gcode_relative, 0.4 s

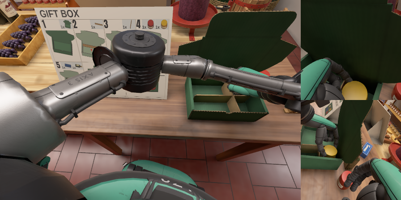R 550 -349 153, -18 4 -98, 28 96 -1, 17, tips 15 31 124, 24 63 125, 6 63 125, -10 40 66, -22 39 60. L 495 -181 72, 42 -26 -87, -51 -86 1, 29, tips 15 -16 124, 15 -75 125, 6 -45 63, -10 -43 56, -22 -42 50. Base. Head 17 51. Camera 132 22 463, 48 19 -86, 29 -95 -4

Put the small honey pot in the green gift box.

T1 G91 G1 X0.0 Y0.0 Z0.0 A0.0 B0.0 C0.0 S17.1
T2 G91 G1 X0.0 Y-0.7 Z-12.7 A0.0 B0.0 C0.0 S14.3
